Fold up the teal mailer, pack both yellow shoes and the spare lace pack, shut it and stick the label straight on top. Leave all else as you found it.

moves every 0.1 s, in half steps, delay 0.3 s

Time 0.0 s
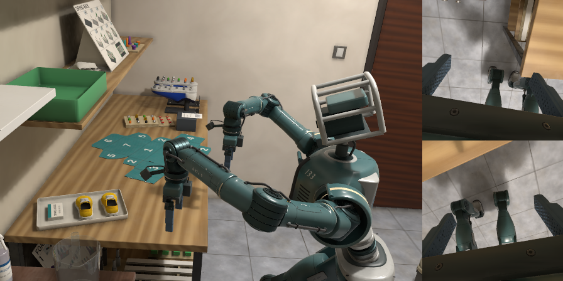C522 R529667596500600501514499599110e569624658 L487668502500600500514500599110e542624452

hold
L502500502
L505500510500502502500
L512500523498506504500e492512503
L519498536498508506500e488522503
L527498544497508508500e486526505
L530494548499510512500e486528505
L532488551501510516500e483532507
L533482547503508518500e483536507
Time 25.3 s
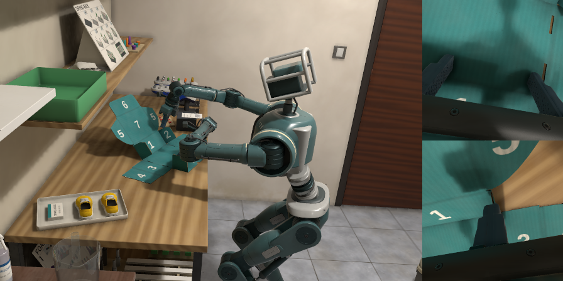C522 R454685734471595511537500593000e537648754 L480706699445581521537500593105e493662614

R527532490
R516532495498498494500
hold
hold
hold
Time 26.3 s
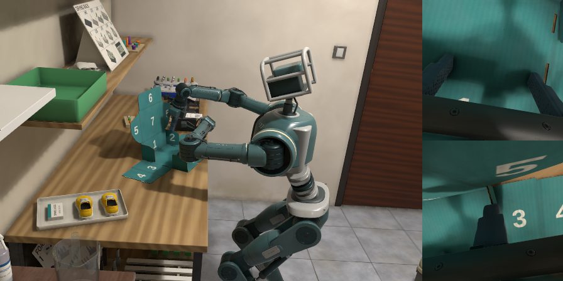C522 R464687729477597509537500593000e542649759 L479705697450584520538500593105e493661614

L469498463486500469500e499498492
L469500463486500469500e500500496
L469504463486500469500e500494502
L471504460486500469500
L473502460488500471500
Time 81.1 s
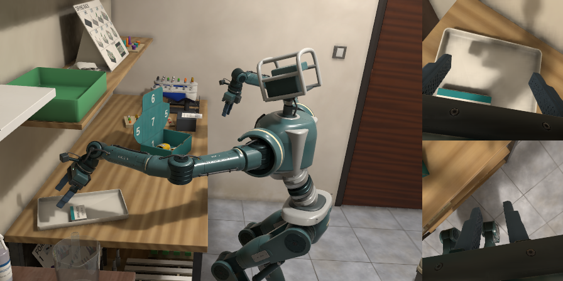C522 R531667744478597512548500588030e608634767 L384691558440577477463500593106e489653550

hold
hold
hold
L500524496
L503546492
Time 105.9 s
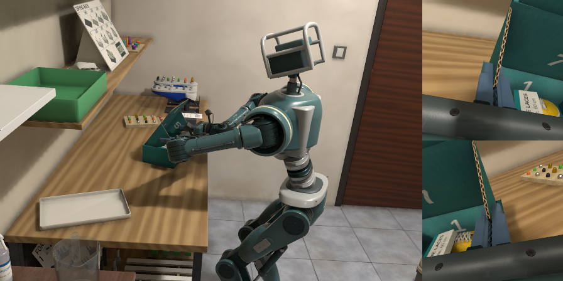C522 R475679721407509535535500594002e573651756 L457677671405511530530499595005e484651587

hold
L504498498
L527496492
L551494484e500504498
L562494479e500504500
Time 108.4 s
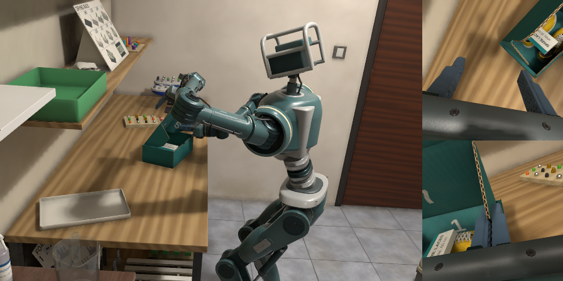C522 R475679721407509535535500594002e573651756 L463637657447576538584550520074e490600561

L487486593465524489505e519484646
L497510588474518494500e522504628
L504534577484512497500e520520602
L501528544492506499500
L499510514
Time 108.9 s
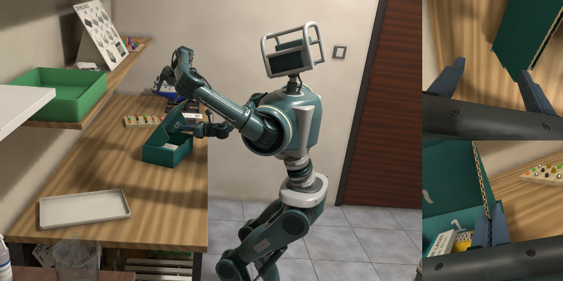C522 R475679721407509535535500594002e573651756 L460630681465592517590538478076e491592599

L498500500
hold
hold
hold
L502526498500500498500
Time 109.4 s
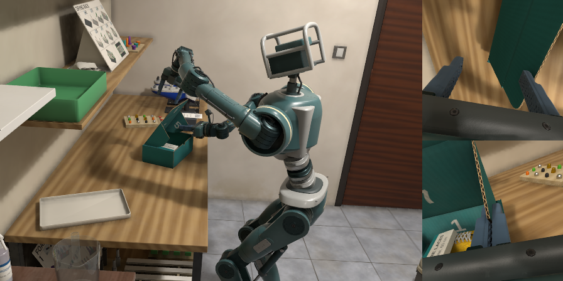C522 R475679721407509535535500594002e573651756 L461635691468594511589534469079e494595613

L508550497498500496500
L521556492497500492500
L531552490497500490500
L529556490497500490500e489516491
L521562494497500490500
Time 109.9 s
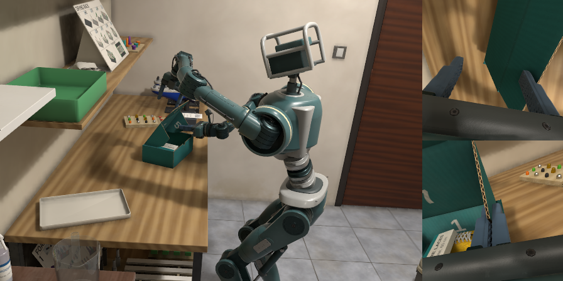C522 R475679721407509535535500594002e573651756 L462641691470595510590532469079e492597612

L512564497495500490500
L502564498495500490487
L496556502497500490500
L492546503497500490474
R498498502 L486540505497500490500
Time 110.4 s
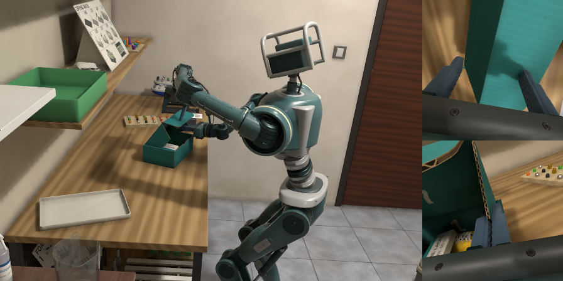C522 R475679721407508535535500594002e573651756 L467656689479597507592522469079e489603611

L486534505497500492500
L490524503
L496518500498500498500
hold
hold
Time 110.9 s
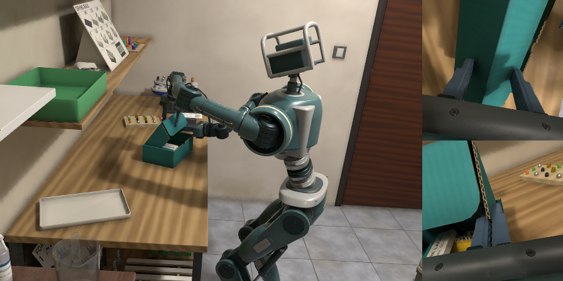C522 R475679721407509535535500594002e573651756 L464665690487599505594513468053e488610614

R500498500500500500528
hold
hold
hold
hold
hold
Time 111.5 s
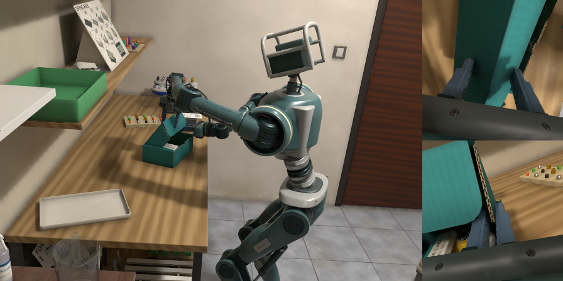C522 R475678721407508535535500594014e573651756 L464666690488599504594513468053e488611615

R504502498
R525500490
R549496484e519500510 L498506500
R560494481e521498512
R559492488e527498512
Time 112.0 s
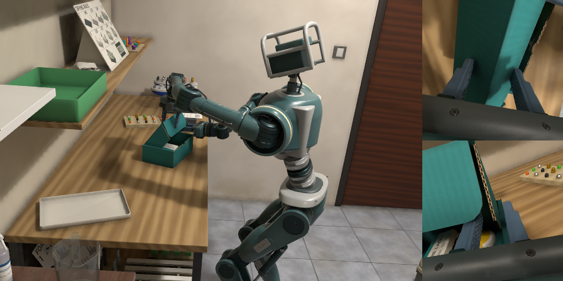C522 R476678721407509535535500594030e573651756 L464667690488599504594513468053e488611615

R552492522e548488522
R542490553e568480527
R523494542e559500517
Re538530499
Re529546490
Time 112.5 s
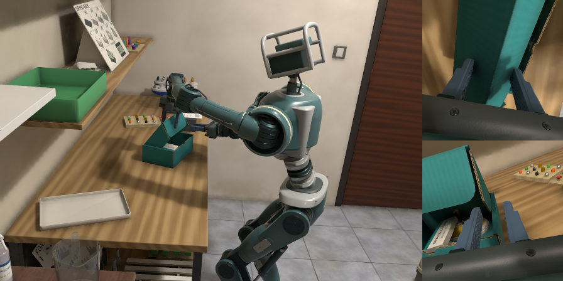C522 R492676721407509535535500593030e582650760 L464667690488599504594513468052e488611615

Re529546488
Re529546486
Re527544484
R498500500500500502500e526544480
Re526544478
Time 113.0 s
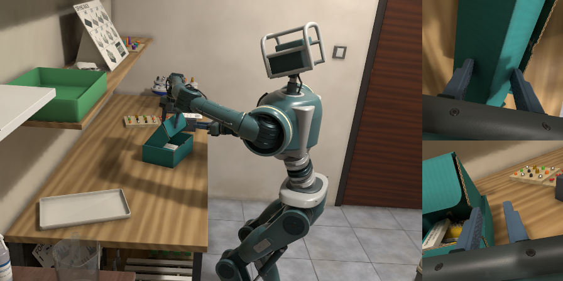C522 R494676725407509535535500594030e594657760 L464667690488599504594513468052e488611615

R500500502e526546476
Re526546472
Re527546468
Re525546464
Re523548462
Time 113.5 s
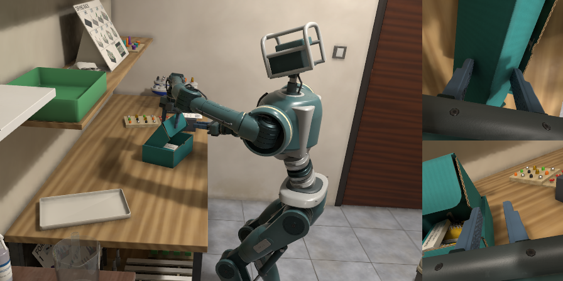C522 R494676725407509535535500594030e601669755 L464667690488599504594513468052e488611615

Re521548456
R500500500e522548452
Re520546447
Re519546441
R503500510498500500503e520536449
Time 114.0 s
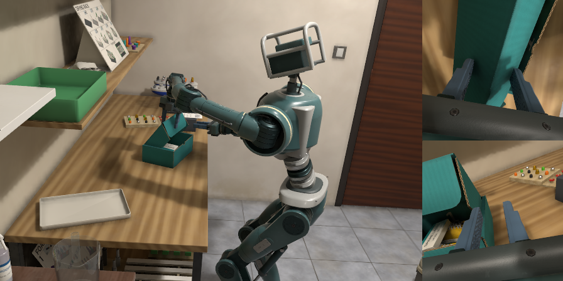C522 R494676725407509535535500594030e608682744 L464667690488599504594513468052e488611615

R515494541492500501500
R527488570482498505500
R526488582469496506500
R520488582457494507500
R517486588447494508500
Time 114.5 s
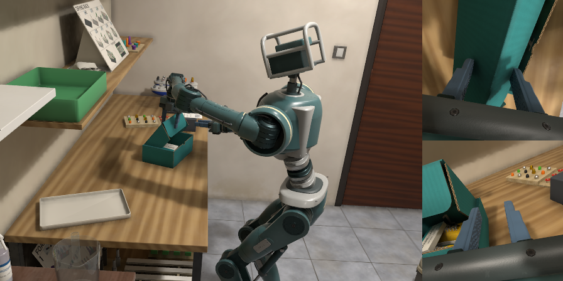C522 R496675731407509534535505594033e615691734 L464667690488599504594513468052e488612615

R519486594443494510500e546422552
R519490596441492510500
R519492596439492509500
R521496594439492511500
R523502592441492512500
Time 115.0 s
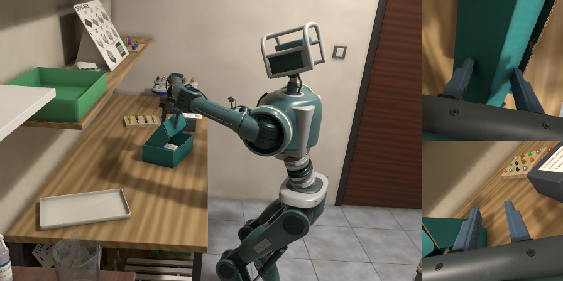C522 R502671756404515523527549583033e628673748 L464667690488599504594513468052e488612615

R521506590443494510500
R521506590445494510500e484418529
R521518590443494512500e475470516
R516538579441494510500e467516508
R502566548449494506500e460548501
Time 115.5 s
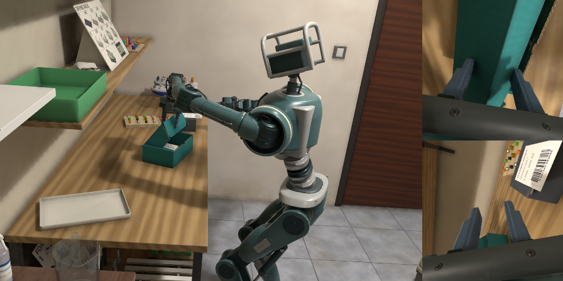C522 R509671782401514507516588544033e634646760 L464667690488599504594513468052e488611615

R491586517461494505500e456564495
R490564501478496504500
R496524500492500501500
hold
hold
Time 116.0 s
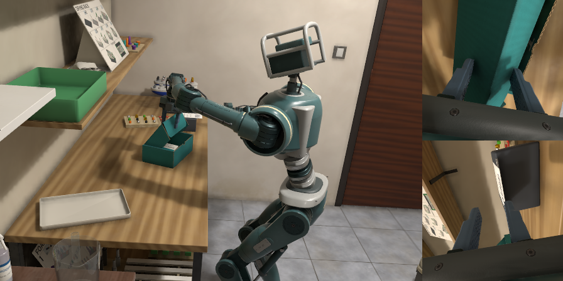C522 R511686796400507496507600502033e624650761 L464667690488599504594513468052e488611615

L506516496505500514500e495488482
L515528493510500529500
L519534491511500535500
L517534491511500535500
L515534493510500533500
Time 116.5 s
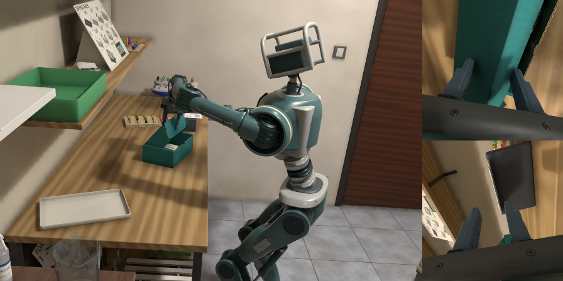C522 R511687796400507496507600500033e623652761 L466669690480598507593521469052e488610613

L513536493510500533500
L510538495512500533500
L508534495510500531500e503502512
L504522496507500517500e503502512
L502508500502500504500
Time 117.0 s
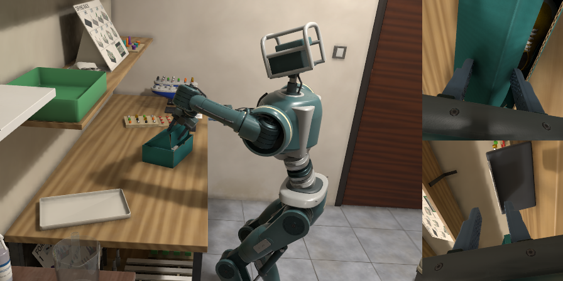C522 R511687796400507496507600500033e623652761 L470678688449585517580553472052e487608608

hold
hold
L502500498495500486503
L506498498490500471513
L506494498488498467500
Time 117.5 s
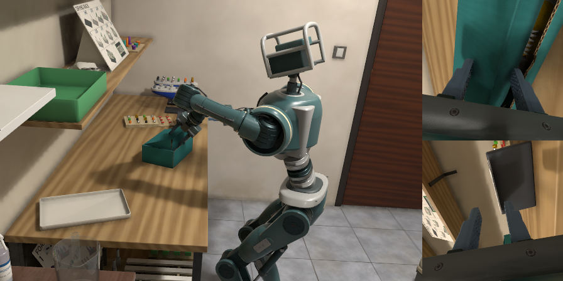C522 R511687796400507496507600500033e623652761 L471681688440577521573563475052e487608610

L508494499488500467521
L508494497490500467500
L512498495490500469520
L521506494490500473500
L527516494494500479500e500508504
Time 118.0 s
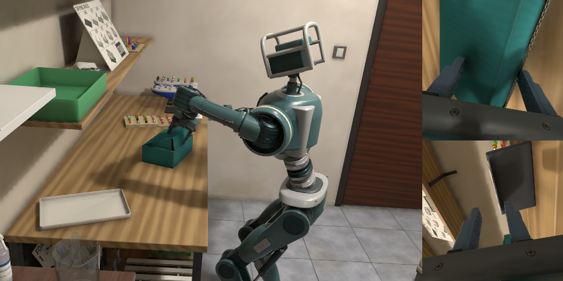C522 R511687796400507496507600500033e623652761 L473680687463592513587540470079e486609609

L523526494497500490500
L517534493
L512534495
L506530498
L504528498
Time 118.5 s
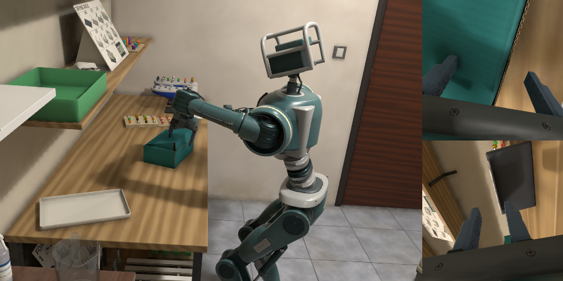C522 R511687796400507496507600500033e623652761 L478684685480598507593521469095e486612609

L502524498
L502516500
hold
hold
R482506505500500500493 L500482500
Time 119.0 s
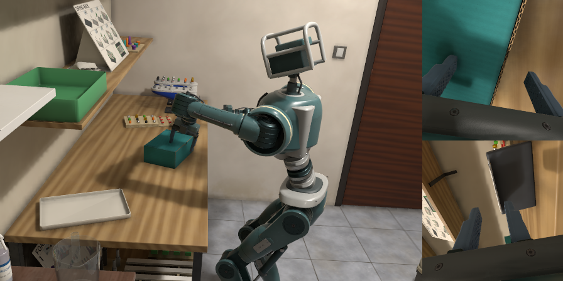C522 R511687796400507496507600500033e623652761 L479690685479597507592522469095e485615609

R465512507500500500481 L494456498498504496460
R464510503 L474448496504514502460
R470502500 L456460493506524506460
R470498500 L446474492507530509460e493488463
R472500500500502500486 L443484490507530511460
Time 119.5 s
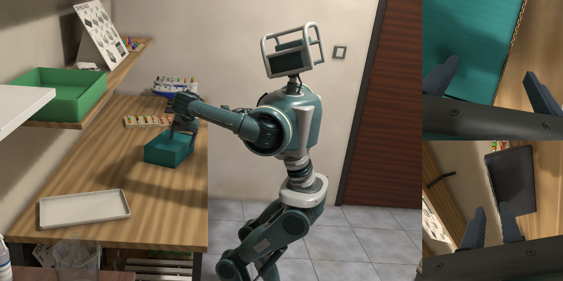C522 R506689797400507496507600500016e619655761 L478684685479598508592522466087e485614608

R484500499 L443488490507532511460
R496500500500500500500 L442488492509532511460
L445488490509532511460
L445490490507532511463
L442490492507530511500
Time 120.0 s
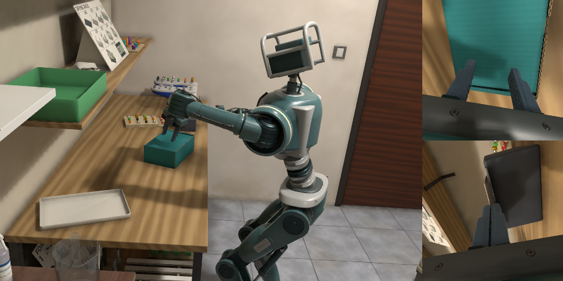C522 R500689797400507497507600500000e613657761 L463678682475594521576533444042e483612598

L448490492507528511500
L468494494506518506500
hold
hold
hold
